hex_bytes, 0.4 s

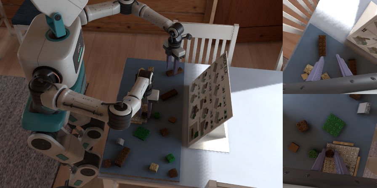R 25 1188 970, 0 100 0, -99 0 14, 31. L 178 1139 1254, 0 100 0, 55 0 -83, 45. Base. Camera 1224, 1 73 68, 100 -1 0

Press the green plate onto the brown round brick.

8057FC7CD800800800A39800800800800800800A51800800800
